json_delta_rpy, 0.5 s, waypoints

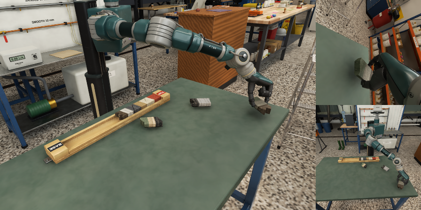R 781 -220 58, 17 -34 -93, 89 46 -1, 29, tips 15 15 124, 16 75 125, 6 44 67, -10 40 60, -21 40 54. Base. Camera 558 -1087 504, -22 84 -49, 97 24 -3

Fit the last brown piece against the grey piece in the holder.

{"arm": {"position": {"x": -90.8, "y": -29.4, "z": 38.1}, "rotation": {"roll": 0.0, "pitch": -0.2, "yaw": 17.6}, "grip": 0.15, "thumb": {"thumb_x": 0.8, "thumb_y": 14.8, "thumb_z": -2.0}, "index": {"index_x": 1.2, "index_y": -14.6, "index_z": -2.9}, "middle": {"middle_x": 0.0, "middle_y": 0.0, "middle_z": -4.5}, "ring": {"ring_x": 0.0, "ring_y": 1.0, "ring_z": -3.0}, "little": {"little_x": -0.4, "little_y": 0.9, "little_z": -3.2}}}
